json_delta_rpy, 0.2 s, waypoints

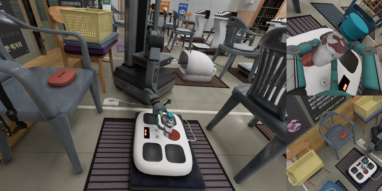R 587 -495 226, 85 -36 -38, -38 -92 1, 61, tips 0 -46 147, 28 18 145, -31 18 146. Camera 793 -1026 799, -50 65 -57, 75 65 9

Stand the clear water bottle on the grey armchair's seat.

{"arm": {"position": {"x": -7.6, "y": -5.5, "z": 57.7}, "rotation": {"roll": 0.5, "pitch": 0.0, "yaw": -1.0}, "grip": 0.32, "thumb": {"thumb_x": 0.0, "thumb_y": 20.4, "thumb_z": -4.4}, "index": {"index_x": -10.3, "index_y": -17.0, "index_z": -6.0}, "middle": {"middle_x": 8.7, "middle_y": -11.1, "middle_z": -3.5}}}
